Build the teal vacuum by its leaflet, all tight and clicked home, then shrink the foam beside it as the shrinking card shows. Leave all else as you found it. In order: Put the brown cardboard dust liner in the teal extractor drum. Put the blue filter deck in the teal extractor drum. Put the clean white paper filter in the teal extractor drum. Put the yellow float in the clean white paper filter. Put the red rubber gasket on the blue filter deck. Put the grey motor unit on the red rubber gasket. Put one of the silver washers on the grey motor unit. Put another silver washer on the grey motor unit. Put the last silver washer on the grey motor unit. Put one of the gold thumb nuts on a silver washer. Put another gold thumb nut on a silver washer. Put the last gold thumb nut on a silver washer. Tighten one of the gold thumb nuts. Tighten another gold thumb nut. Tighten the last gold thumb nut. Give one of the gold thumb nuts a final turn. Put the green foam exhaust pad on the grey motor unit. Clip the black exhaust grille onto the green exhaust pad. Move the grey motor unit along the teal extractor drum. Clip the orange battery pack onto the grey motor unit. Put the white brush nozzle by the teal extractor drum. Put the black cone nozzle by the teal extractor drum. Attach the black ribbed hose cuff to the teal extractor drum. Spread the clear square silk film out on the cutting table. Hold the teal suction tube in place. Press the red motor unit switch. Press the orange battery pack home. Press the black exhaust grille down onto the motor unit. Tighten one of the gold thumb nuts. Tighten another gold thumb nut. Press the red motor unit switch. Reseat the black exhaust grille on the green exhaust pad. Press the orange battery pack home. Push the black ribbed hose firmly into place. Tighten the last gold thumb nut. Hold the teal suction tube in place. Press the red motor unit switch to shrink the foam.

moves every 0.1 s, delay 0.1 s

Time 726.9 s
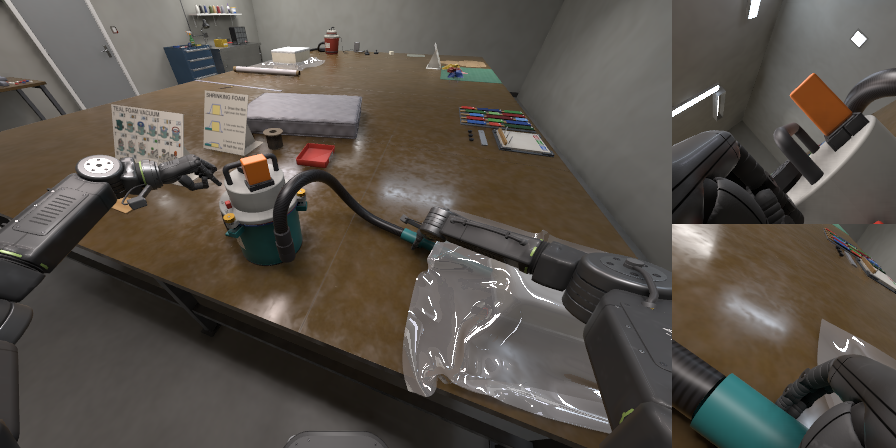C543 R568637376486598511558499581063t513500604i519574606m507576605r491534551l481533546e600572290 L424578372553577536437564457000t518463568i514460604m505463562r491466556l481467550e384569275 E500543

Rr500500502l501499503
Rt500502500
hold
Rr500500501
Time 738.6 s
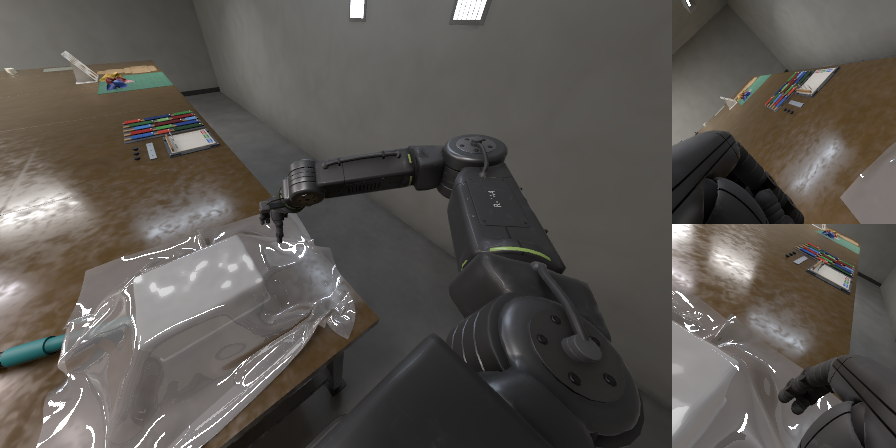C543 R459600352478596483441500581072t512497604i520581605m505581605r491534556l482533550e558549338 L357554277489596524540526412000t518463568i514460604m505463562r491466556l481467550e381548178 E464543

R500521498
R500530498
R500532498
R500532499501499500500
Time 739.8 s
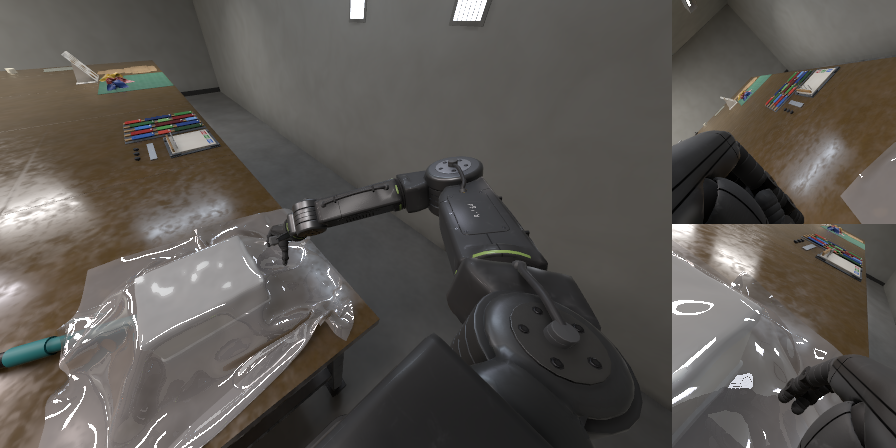C543 R459623352478596484440500580072t513497604i520581605m505581605r491534556l482533550e556560338 L357555277489596524540526412000t518463568i514460604m505463562r491466556l481467550e381548178 E464543

R504516501
R503516501
R503516501
R503515501
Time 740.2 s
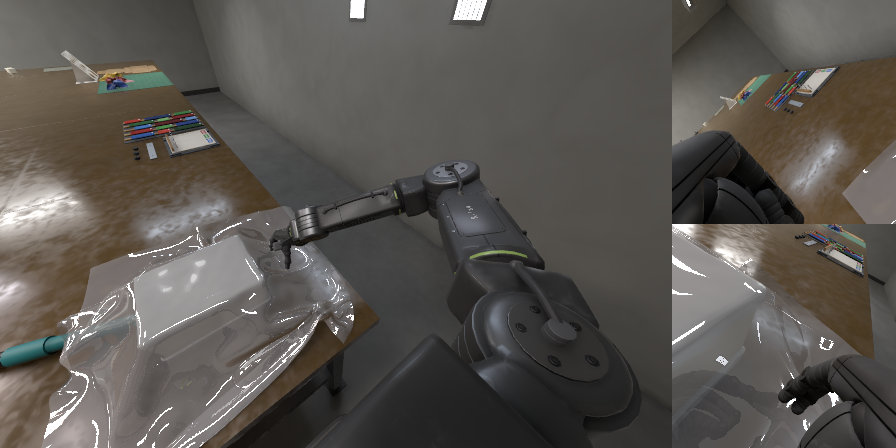C543 R460628352478596484440500580072t513497604i520581605m505581605r491534556l482533550e555561338 L357554277489596524540526412000t518463568i514460604m505463562r491466556l481467550e381548178 E464543

R503515501
R503515501
R504515501
R503511501
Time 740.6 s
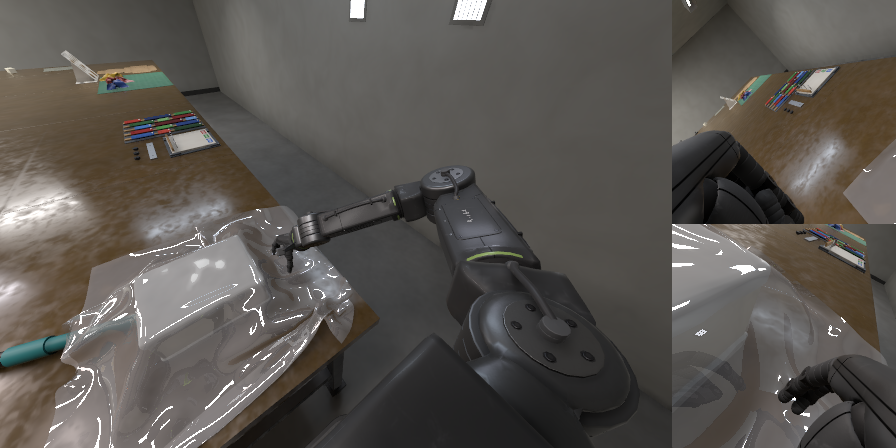C543 R460634353478596484440500580072t513497604i520581605m505581605r491534556l482533550e555564338 L357554277489596524540526412000t518463568i514460604m505463562r491466556l481467550e381548178 E464543

hold
hold
hold
hold
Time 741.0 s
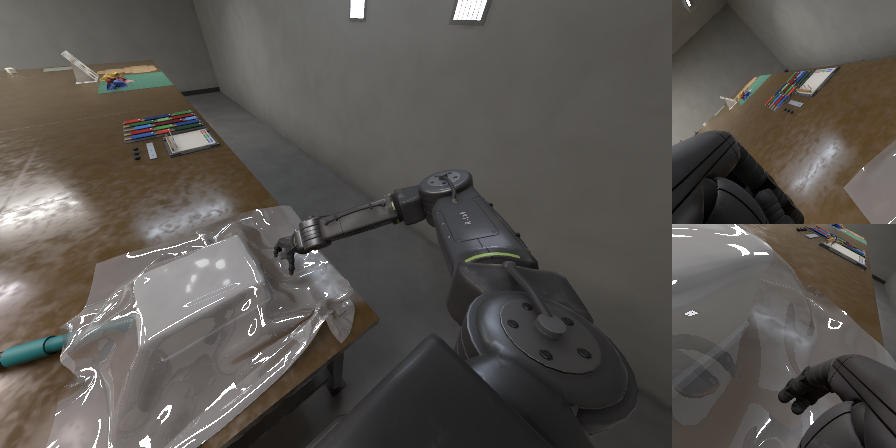C543 R461637353478596484440500580072t513497604i520581605m505581605r491534556l482533550e555566338 L357554277489596524540526412000t518463568i514460604m505463562r491466556l481467550e381548178 E464543

hold
hold
hold
hold
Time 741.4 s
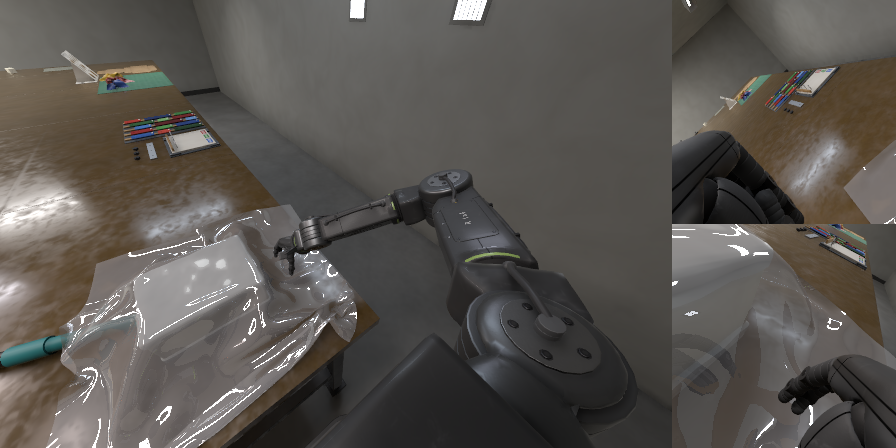C543 R461637353478596484440500580072t513497604i520581605m505581605r491534556l482533550e555566338 L357554277489596524540526412000t518463568i514460604m505463562r491466556l481467550e381548178 E464543

hold
hold
hold
hold
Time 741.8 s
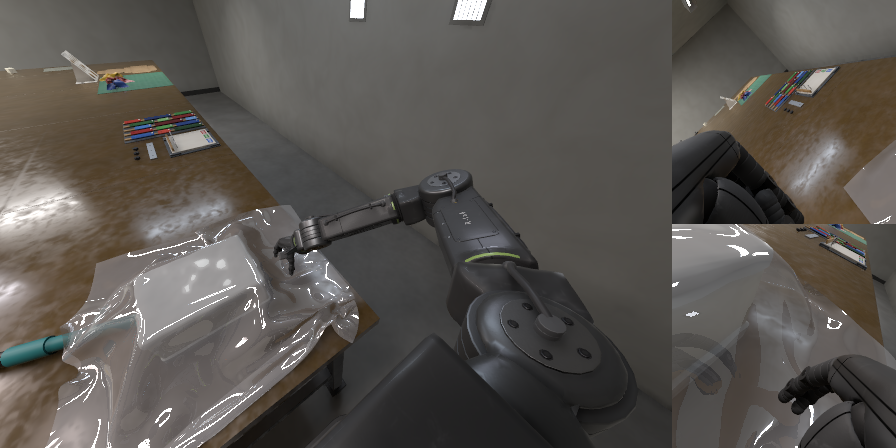C543 R461637353478596484440500580072t513497604i520581605m505581605r491534556l482533550e555566338 L357554277489596524540526412000t518463568i514460604m505463562r491466556l481467550e381548178 E464543

hold
hold
hold
hold
hold
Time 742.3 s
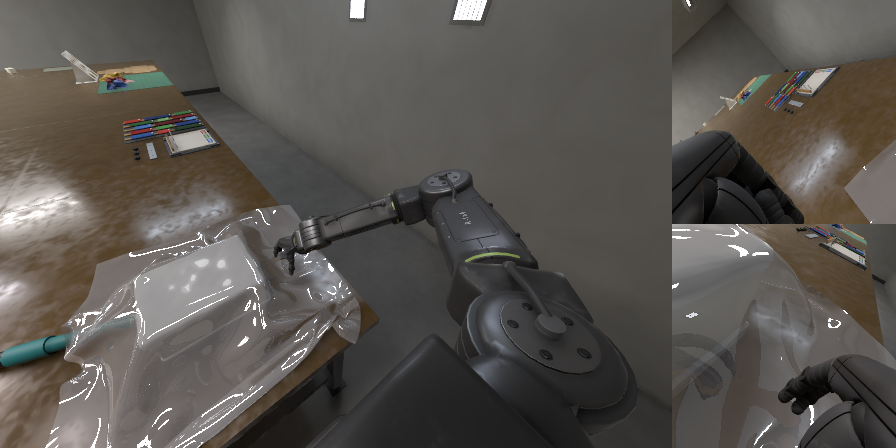C543 R461637353478596484440500580072t513497604i520581605m505581605r491534556l482533550e555566338 L357554277489596524540526412000t518463568i514460604m505463562r491466556l481467550e381548178 E464543

hold
hold
hold
hold
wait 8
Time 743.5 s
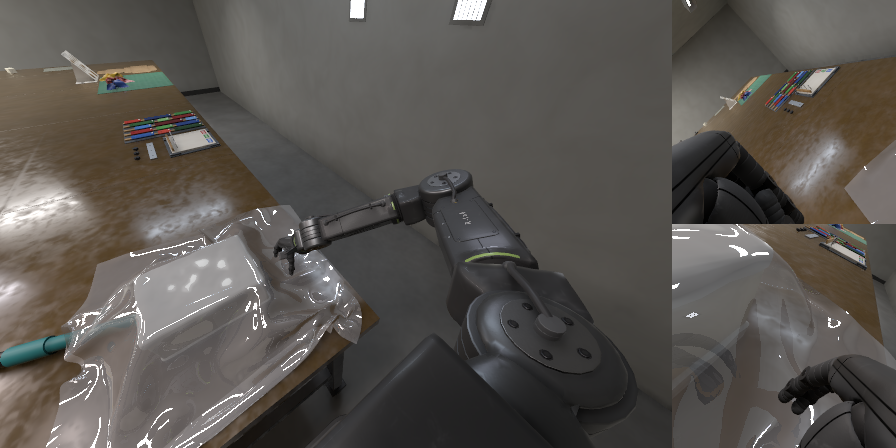C543 R461637353478596484440500580072t513497604i520581605m505581605r491534556l482533550e555566338 L357554277489596524540526412000t518463568i514460604m505463562r491466556l481467550e381548178 E464543

hold
hold
hold
hold
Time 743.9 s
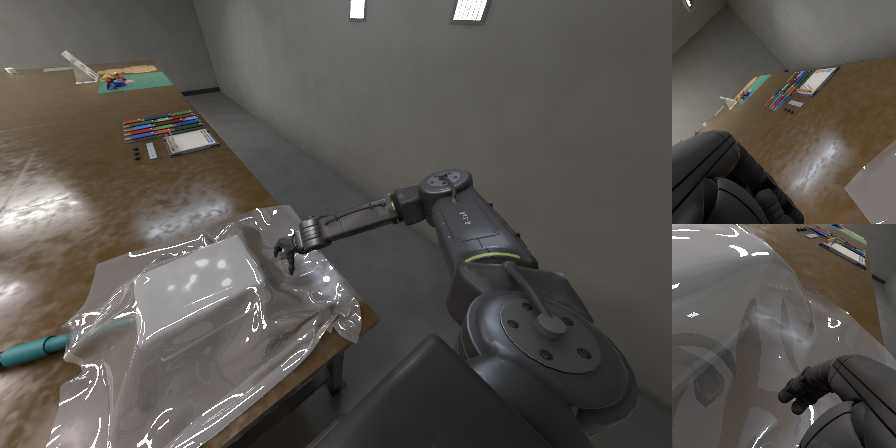C543 R461637353478596484440500580072t513497604i520581605m505581605r491534556l482533550e555566338 L357554277489596524540526412000t518463568i514460604m505463562r491466556l481467550e381548178 E464543

hold
hold
hold
hold
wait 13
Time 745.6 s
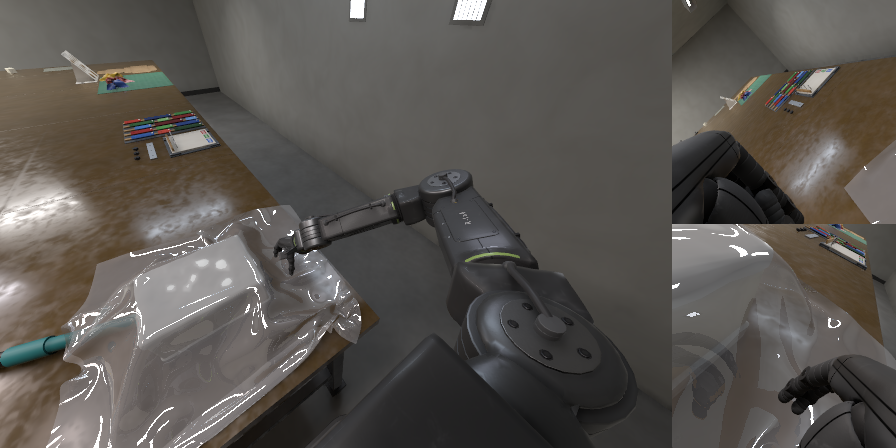C543 R461637353478596484440500580072t513497604i520581605m505581605r491534556l482533550e555566338 L357554277489596524540526412000t518463568i514460604m505463562r491466556l481467550e381548178 E464543

hold
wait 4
Lt500500501i500498501
Lt499501513i499487503m500500508
Lt497514531i500474504m499492526
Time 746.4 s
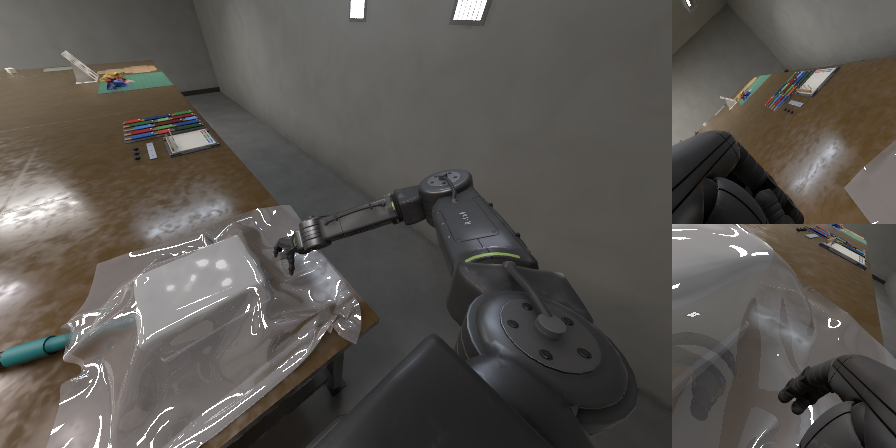C543 R461637353478596484440500580072t513497604i520581605m505581605r491534556l482533550e555566338 L357554277489596524540526412000t518463571i514457606m505464564r491466556l481467550e381548178 E464543

Lt495537534i503462501m499468539
Lt496542523i504463497m500455534l501500500
Lt498535507i505475496m501460517
Li504487497m501473503
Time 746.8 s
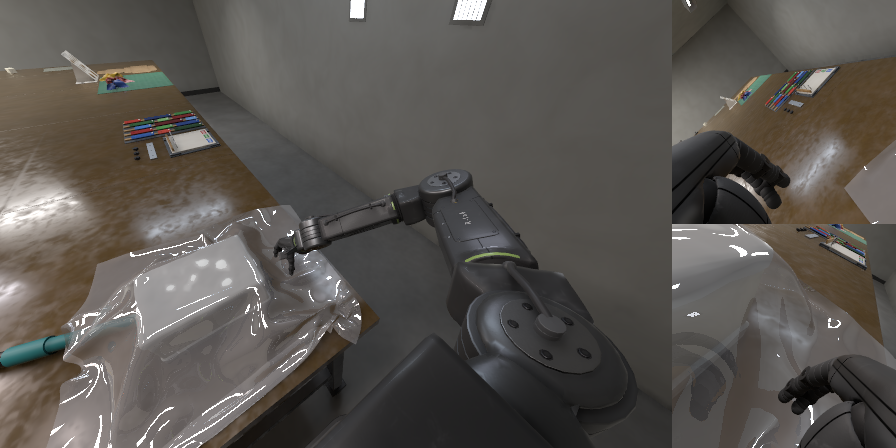C543 R461637353478596484440500580072t513497604i520581605m505581605r491534556l482533550e555566338 L357554277489596524540526412071t513503605i518415606m505423606r491466556l482467550e381548178 E464543

Lt500507498
hold
hold
L500522510496499502500t500498501i500502501m500502500
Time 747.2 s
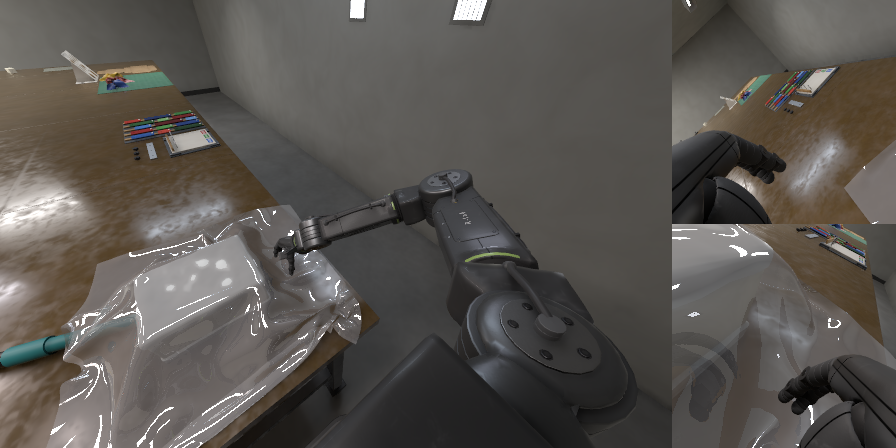C543 R461637353478596484440500580072t513497604i520581605m505581605r491534556l482533550e555566338 L357554277489596524540526412081t513510603i520411604m505411605r491466556l482467550e381548178 E464543

L498544520491498505500
L497562528488497506500
L497567530487497507500
L498568531487497507500
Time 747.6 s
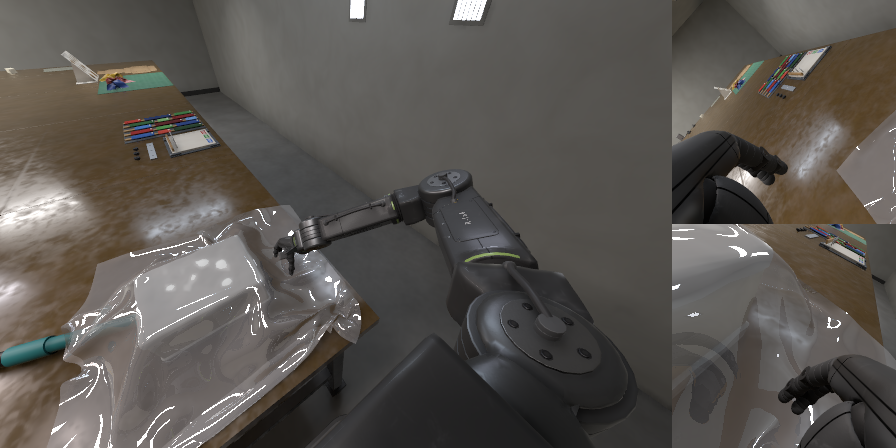C543 R461637353478596484440500580072t513497604i520581605m505581605r491534556l482533550e555566338 L355572285483598512541518411081t513508604i520414605m505413605r491466556l482467550e379551186 E464543

L498567530487497507500e494512541
L498567530487497508500
L497568530487497508500
L498567528487498507500
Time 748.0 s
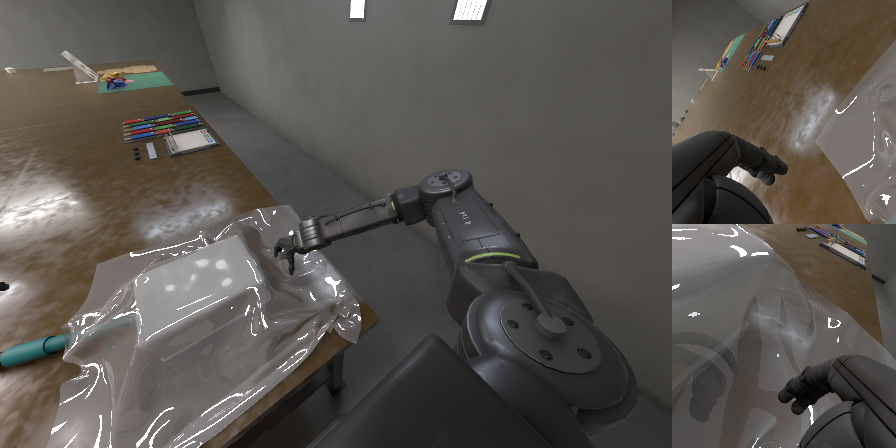C543 R461637353478596484440500580072t513497604i520581605m505581605r491534556l482533550e555566338 L354592294476597497543508410081t513507604i520414605m505413605r491466556l482467550e378555196 E464543

L498565523489498506500
L499557516492499505500
L500549509
L501543503
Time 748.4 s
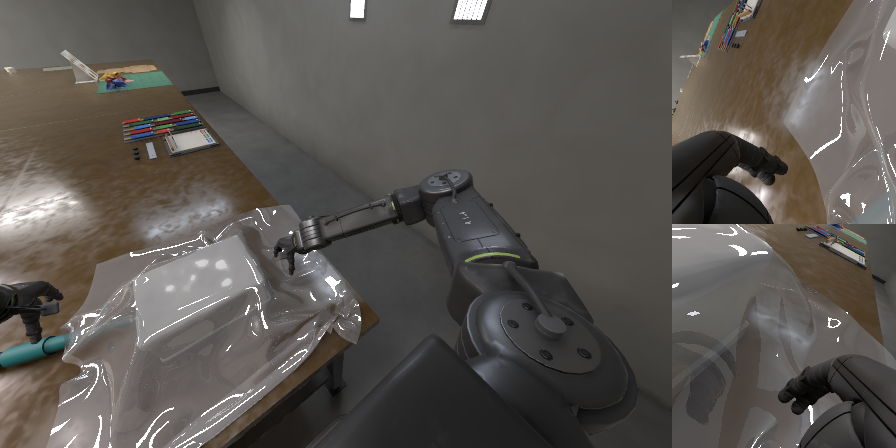C543 R461637353478596484440500580072t513497604i520581605m505581605r491534556l482533550e555566337 L353615301470594484545499410081t513507604i520414605m505413605r491466556l482467550e379564212 E464543

L501540500e504516507
L500539499e504514507
L500537500
L501530500
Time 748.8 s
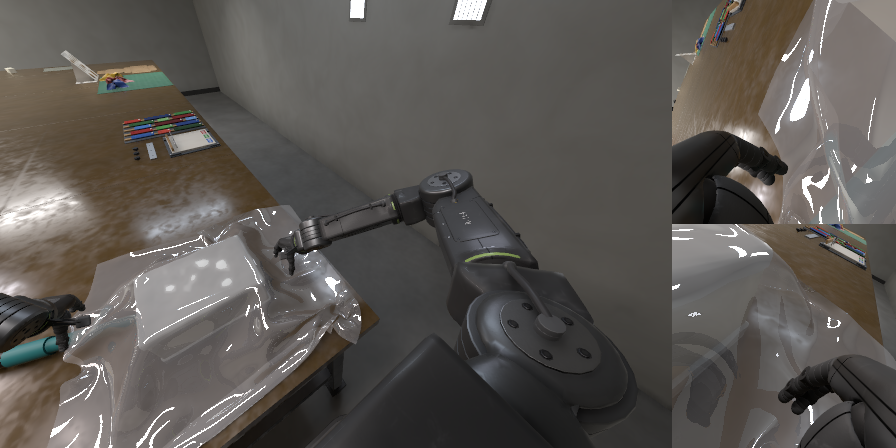C543 R461637353478596484440500580072t513497604i520581605m505581605r491534556l482533550e555566338 L353628302469594484545499410081t513508604i520414605m505413605r491466556l482467550e380568214 E464543

L501524499
L501518499
L501516498
L501510499
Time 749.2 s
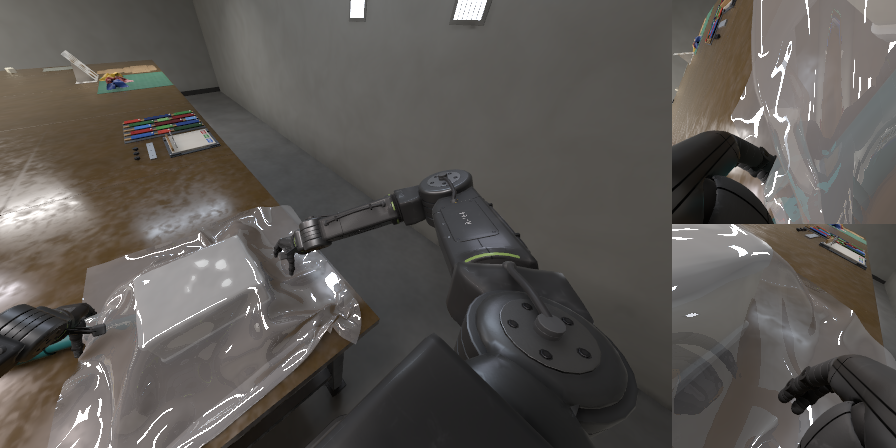C543 R461637353478596484440500580072t513497604i520581605m505581605r491534556l482533550e555566338 L353636302469594484544499410081t513508604i520414605m505413605r491466556l482467550e381572215 E464543

L501505499
hold
hold
hold
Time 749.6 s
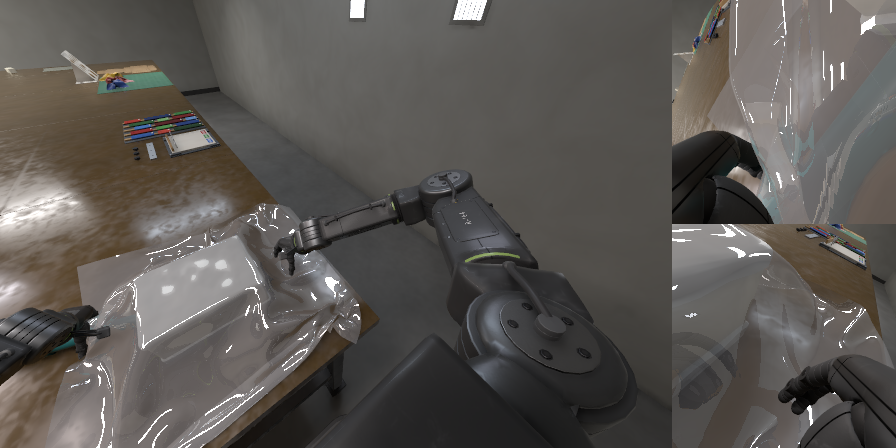C543 R461637353478596484440500580072t513497604i520581605m505581605r491534556l482533550e555566338 L353638302469594484544500410081t513508604i520414605m505413605r491466556l482467550e382573216 E464543

hold
hold
hold
hold
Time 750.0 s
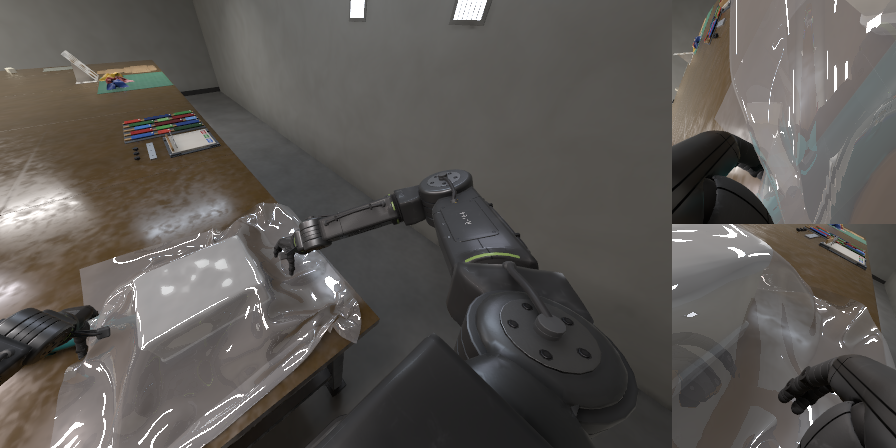C543 R461637353478596484440500580072t513497604i520581605m505581605r491534556l482533550e555566338 L353638302469594484544500410081t513508604i520414605m505413605r491466556l482467550e382573216 E464543

hold
hold
hold
hold
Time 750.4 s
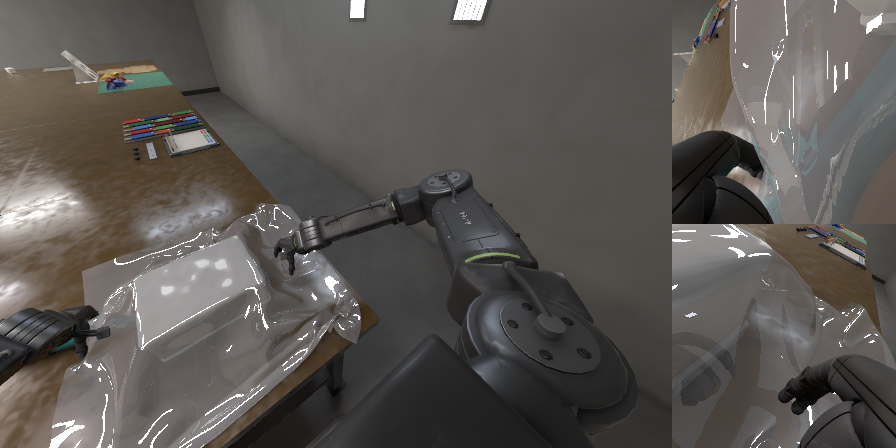C543 R461637353478596484440500580072t513497604i520581605m505581605r491534556l482533550e555566338 L353638302469594484544500410081t513508604i520414605m505413605r491466556l482467550e382573216 E464543

hold
hold
hold
hold
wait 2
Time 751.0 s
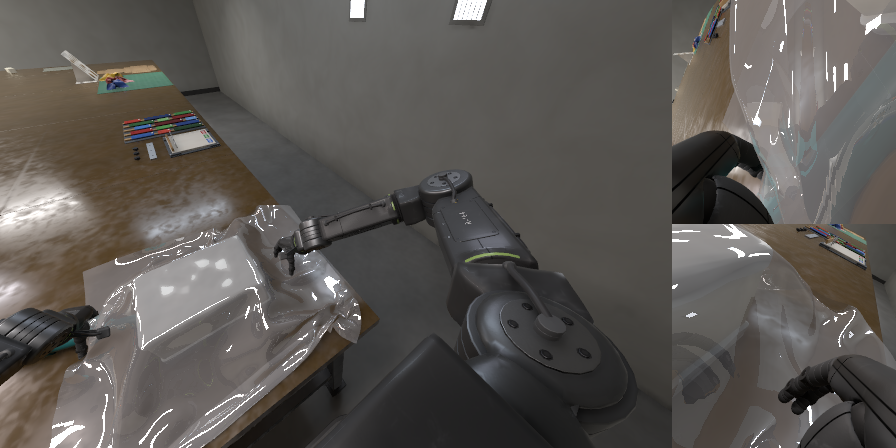C543 R461637353478596484440500580072t513497604i520581605m505581605r491534556l482533550e555566338 L353638302469594484544500410081t513508604i520414605m505413605r491466556l482467550e382573216 E464543

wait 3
L497487496
L493474494
L491464491
L490460490501499500500
L491453488503497500500e494480484
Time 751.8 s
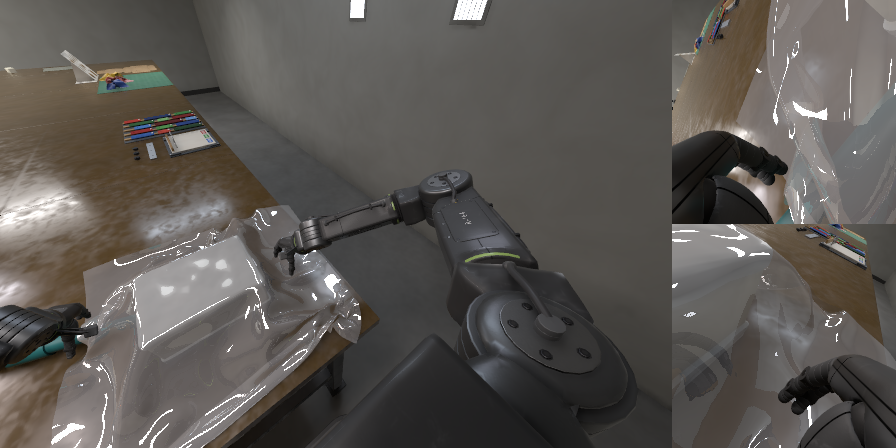C543 R461637353478596484440500580072t513497604i520581605m505581605r491534556l482533550e555566338 L351632300469594485545500410081t513508604i520414605m505413605r491466556l482467550e380570213 E464543

L492444485505494500500e494477480
L494434482507491500500e495475477
L495427480508488500500e496475477
L496423479509487500500e497474479
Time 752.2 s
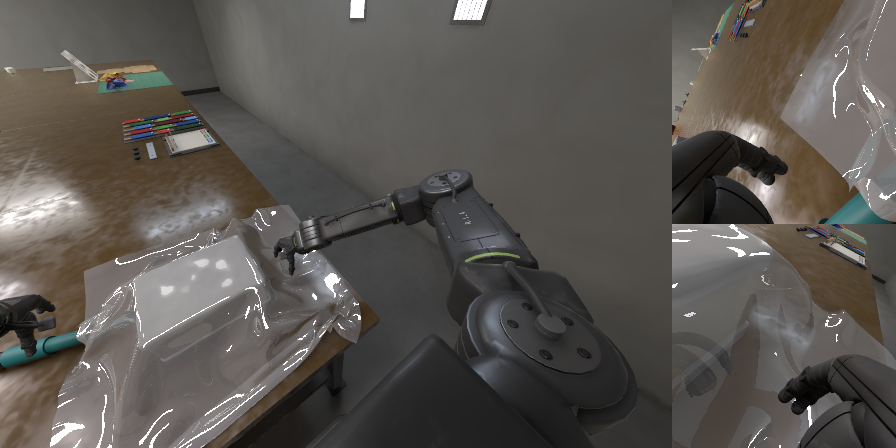C543 R461637353478596484440500580072t513497604i520581605m505581605r491534556l482533550e555566338 L348614296470595488550505413081t513508604i520414605m505413605r491466556l482467550e378563206 E464543

L496423479510487500500
L496422479510487500500
L495422478510487499500
L493423475510486499500e502473485
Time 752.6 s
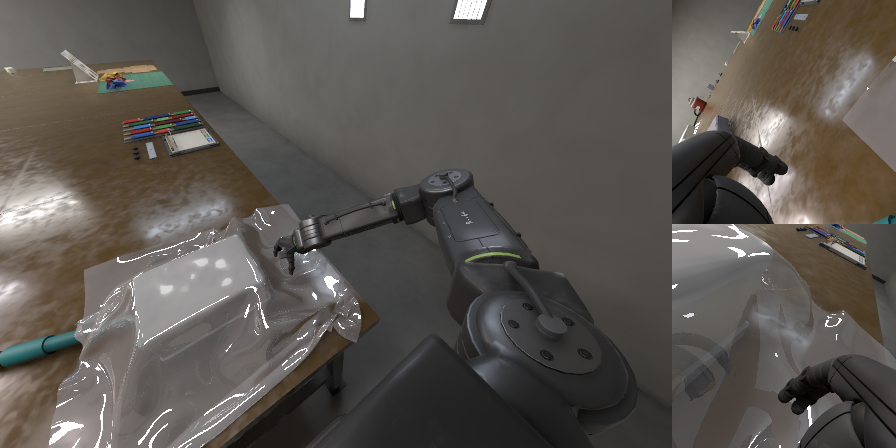C543 R461636353478596484440500580072t513497604i520581605m505581605r491534556l482533550e555565338 L346587289471596495562514423081t513508604i520414605m505413605r491466556l482467550e378554198 E464543

L490425472510486500500e504466482
L484430466511484500500e506466477
L476436459513483500500e507472476
L469444452514482500500e507483474
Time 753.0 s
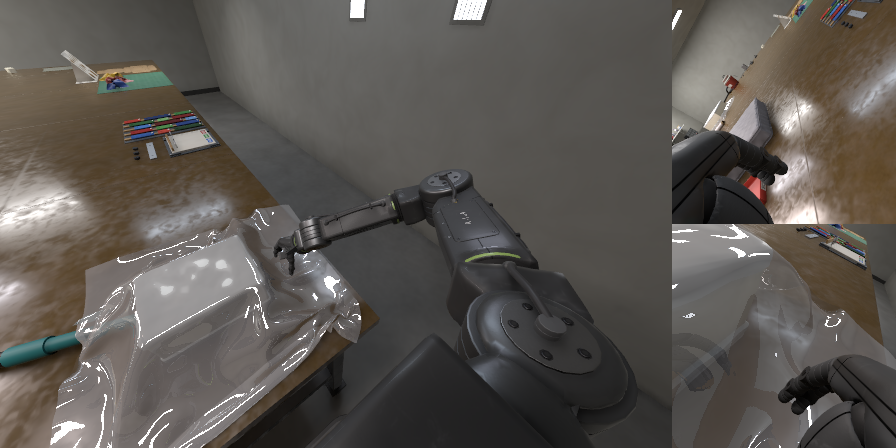C543 R461637353478596484440500580072t513497604i520581605m505581605r491534556l482533550e555566338 L342562281472596502574523436081t513508604i520414605m505413605r491466556l482467550e379544191 E464543

L463452449514482500500e507492474
L458464447511485500500
L454475448508489500500
L451487449
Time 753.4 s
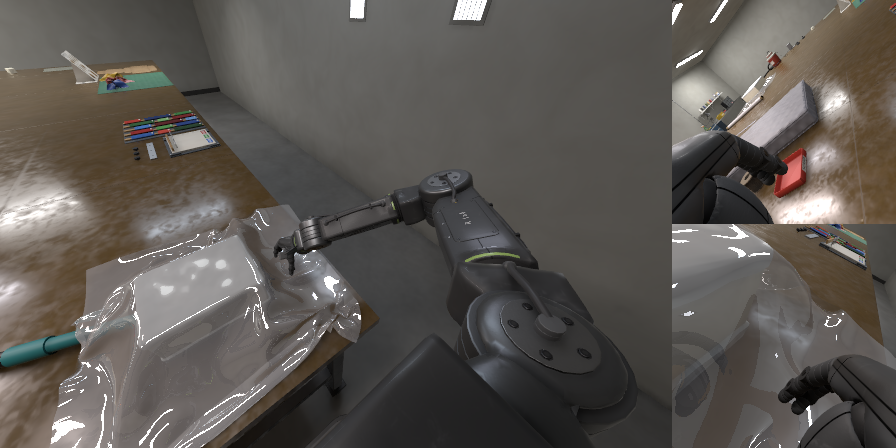C543 R461637353478596484440500580072t513497604i520581605m505581605r491534556l482533550e555566338 L330545264471595511585531457081t513508604i520414605m505413605r491466556l482467550e381540182 E464543

L452494453
L466499467
L482500483
hold
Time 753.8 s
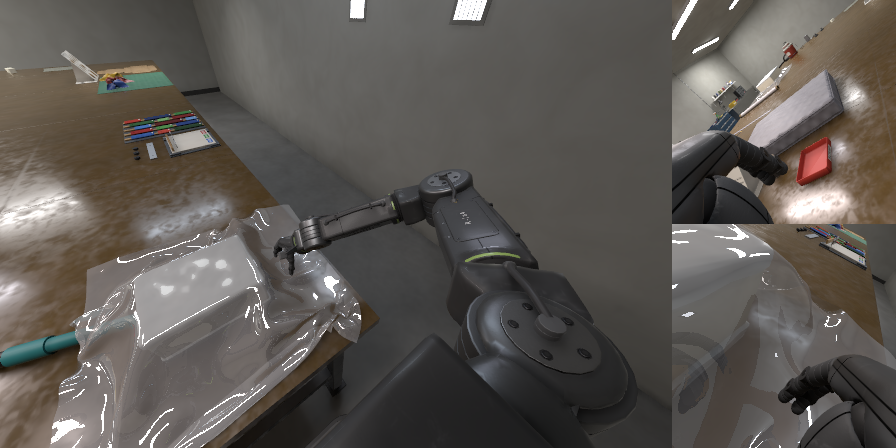C543 R461637353478596484440500580072t513497604i520581605m505581605r491534556l482533550e555566338 L314542249471595514587532463081t513508604i520414605m505413605r491466556l482467550e383542177 E464543

L501499499
hold
hold
hold
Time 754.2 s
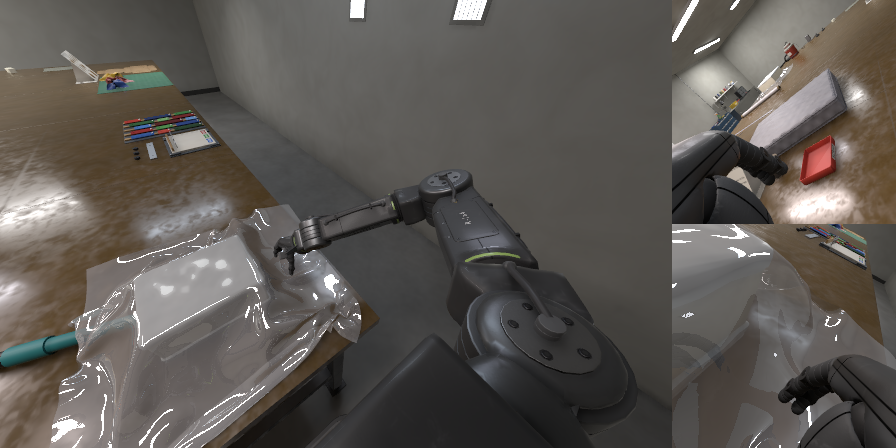C543 R461637353478596484440500580072t513497604i520581605m505581605r491534556l482533550e555566338 L313542248471595513587532463081t513508604i520414605m505413605r491466556l482467550e383543176 E464543

hold
Lt503499501i500498499
Lt524484501i501491496m500494500r500500502l500500501
Lt545460492i502477488m500480496r499495526l500501509
Lt546437476i502470481m499467487r496461545l494484532
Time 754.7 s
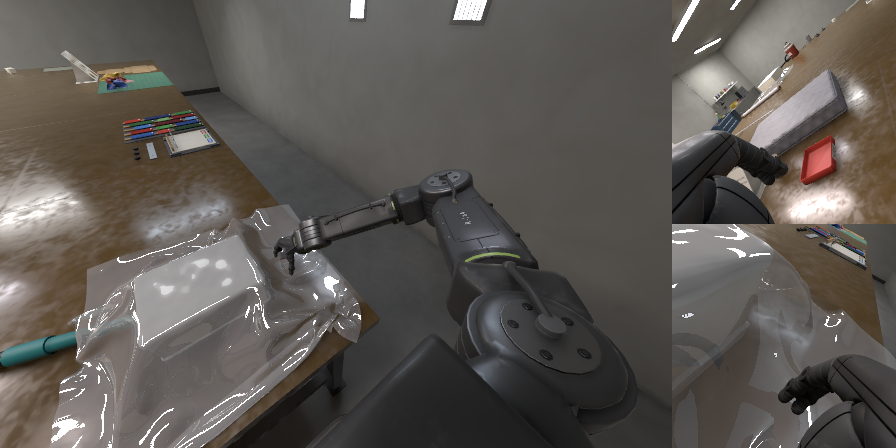C543 R461637353478596484440500580072t513497604i520581605m505581605r491534556l482533550e555566338 L313542248470595513587532463079t519504605i520414605m505412605r491466556l482467550e383543176 E464543

Lt520427462i502475482m499468483r492424530l486449533
Lt492441465m499482489r494422504l482432511
Li500494494m499492493r499448482l489445490
Lt489488493i499497497m499496496r501487492l497481491
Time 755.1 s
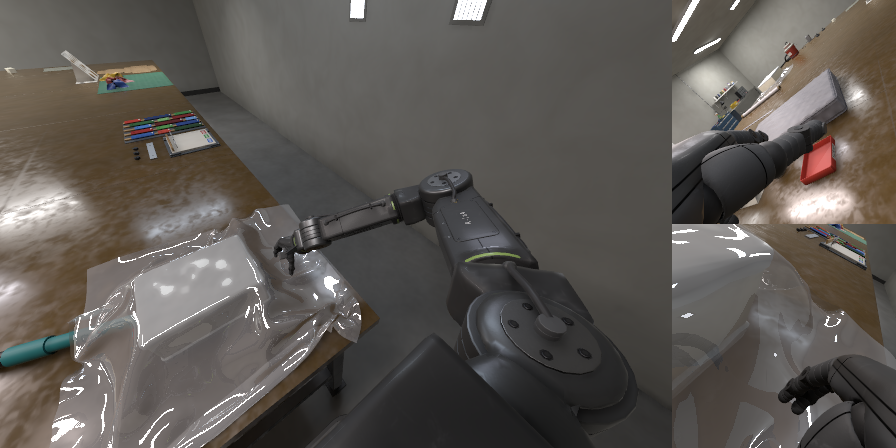C543 R461637353478596484440500580072t513497604i520581605m505581605r491534556l482533550e555566338 L313542248470595513587532463036t563428571i522384587m504376590r484400598l469424588e383543176 E464543

Lt495501502i495514512m499513509r501503502l501497498
Lt494514509i492543523m499551517r502534515l501512508
Lt486526510i493567520m501582495r505569499l508547507
Lt477536503i497560509m502572466r506572469l513563485
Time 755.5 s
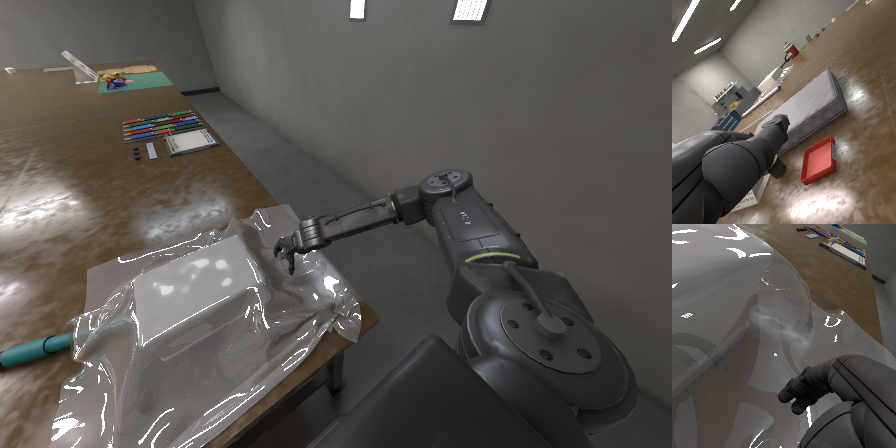C543 R461637353478596484440500580072t513497604i520581605m505581605r491534556l482533550e555566338 L313542248470595513587532463013t548419569i517397597m503391600r485394594l467405578e383543176 E464543

Lt476534497i500535499m501539461r505547456l512550466
Lt483522494i500512498m501511478
Lt490510496i500503499m501502494
Lt497503498m500500495r500500496l501500495
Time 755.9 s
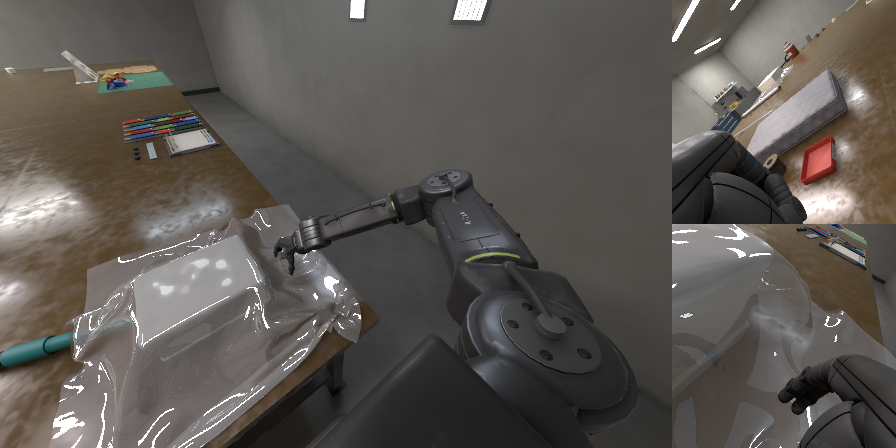C543 R461637353478596484440500580072t513497604i520581605m505581605r491534556l482533550e555566338 L313542248470595513587532463000t523458571i514454606m505463567r492466560l480468555e383543176 E464543

Lt497503499i501505499m500500496
Lt498503499i500503499
R502499500 Lr500500499
R502499501 Li500502500 B499502500
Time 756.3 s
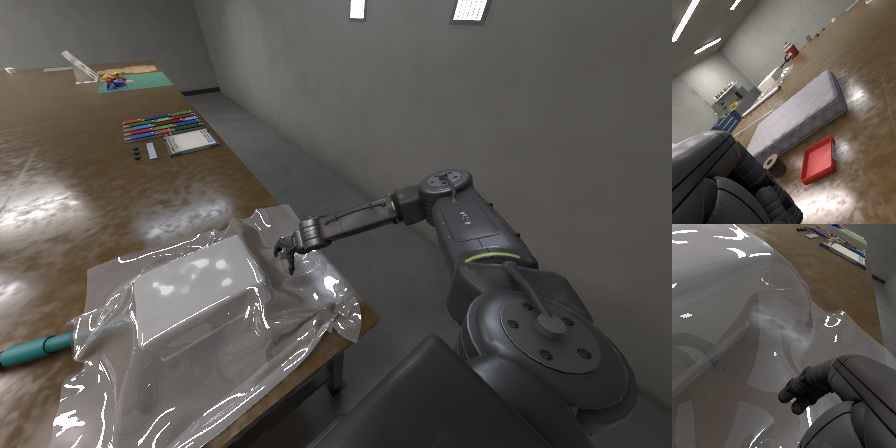C543 R461637353478596484440500580072t513497604i520581605m505581605r491534556l482533550e555566338 L313542248470595513587532463000t518462568i514458605m505463563r492466556l481468550e383543176 E464543

R503499503 B499503500
R503499503 B499504500
R504500504 B498505500
R505500505 B498505500
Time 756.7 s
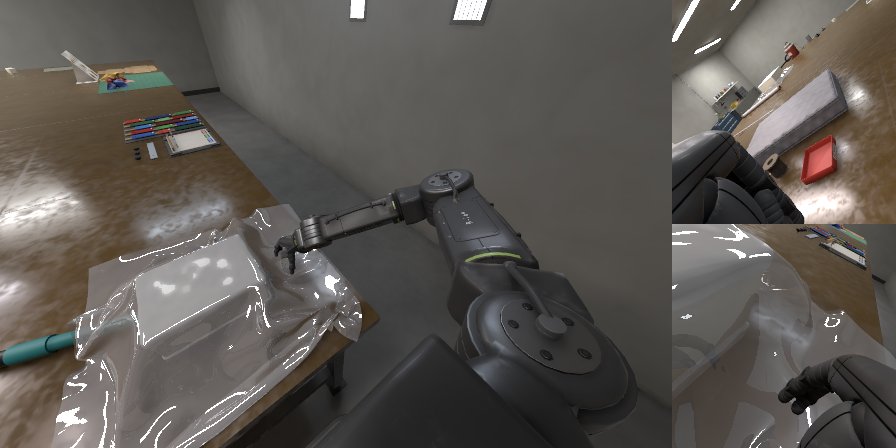C543 R461637354478596484440500580072t513497604i520581605m505581605r491534556l482533550e555565338 L313542248470595513587532463000t518463568i515461604m505464562r492466555l481468550e383543176 E464543

R506499506 B498506500
R507499508 B498507500
R507500509 B497508500
R507500509 B497509500
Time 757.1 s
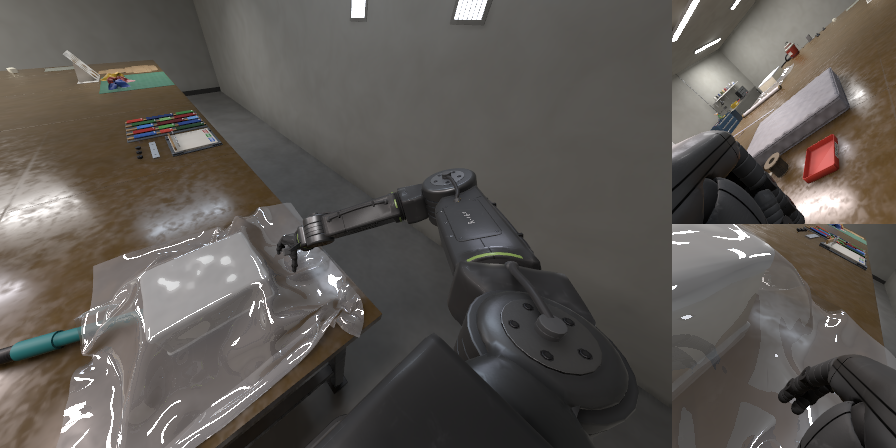C543 R463637356478596484440500580072t513497604i520581605m505581605r491534556l482533550e556565338 L313542248470595513587532463000t518463568i515461604m505464562r492466555l481468550e382543176 E464543

R508499509 L501499499 B496510500
R508499510 B496510501
R509499512 B496511501
R510499513e503494500 B496512500
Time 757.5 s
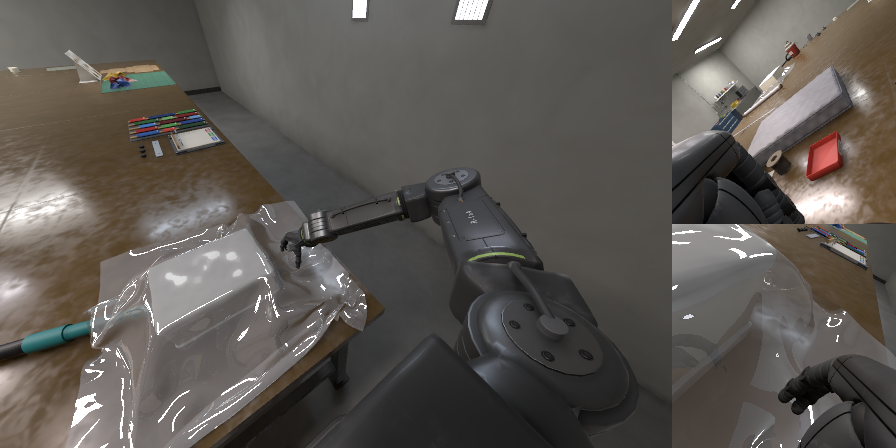C543 R465637360478596484440500580072t513497604i520581605m505581605r491534556l482533550e558564337 L313542248470595513587532463000t518463568i515461604m505464562r492466555l481468550e383543176 E464543

R510499513e503493500 B496512500
R511499514 B495512500
R511499514 B495513500
R512499515 B495514500
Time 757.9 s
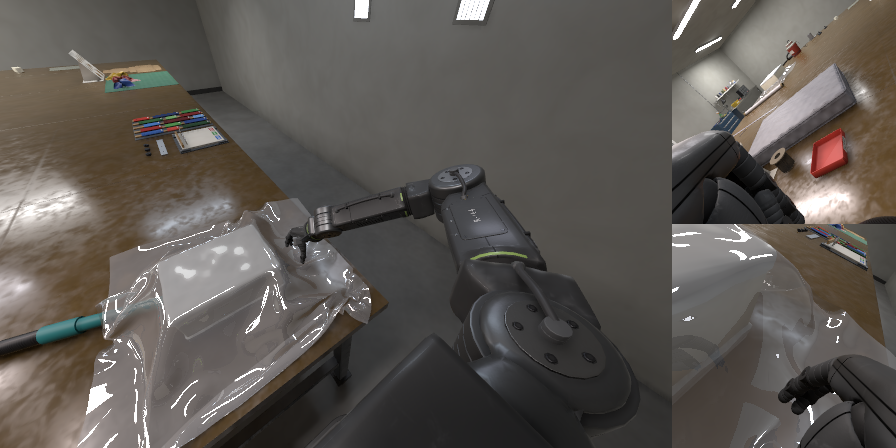C543 R468637364478596484440500580072t513497604i520581605m505581605r491534556l482533550e559563337 L313542248470595513587532463000t518463568i515461604m505464562r492466555l481468550e383543176 E464543

R512500515 B495515501
R512500516 B495515501
R513499516 B495515500
R513499517 B494515500
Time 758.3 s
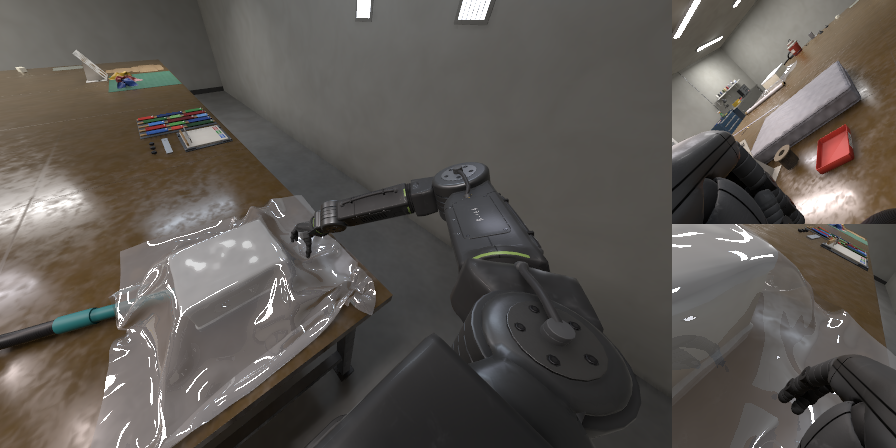C543 R472637370478596484440500580072t513497604i520581605m505581605r491534556l482533550e560562337 L313542248470595513587532463000t518463568i515461604m505464562r492466555l481468550e383543176 E464543

R513499517 B494516500
R513499517 B494516500
R513500517 B494516500
R513500518e498495501 B494516501
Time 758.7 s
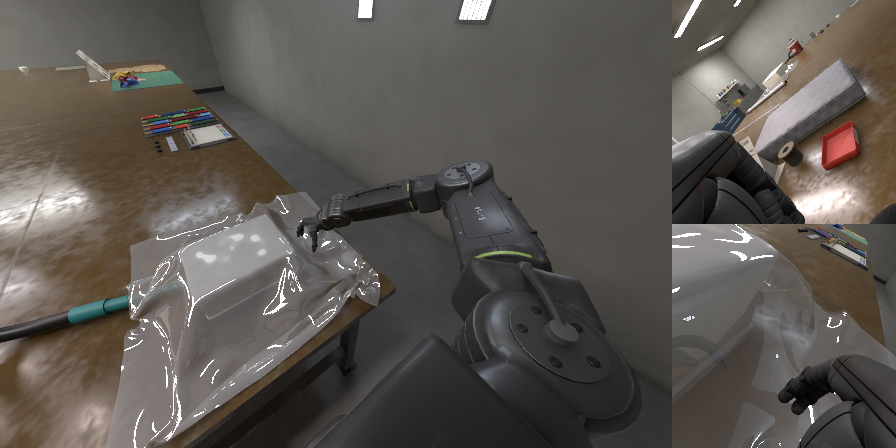C543 R476637376478596484440500580072t513497604i520581605m505581605r491534556l482533550e561560337 L313542248470595513587532463000t518463568i515461604m505464562r492466555l481468550e382543176 E464543

R514499518 B495516501
R514499518 B495516500
R513499518 B494516500
R513499518500501500500 B494516500
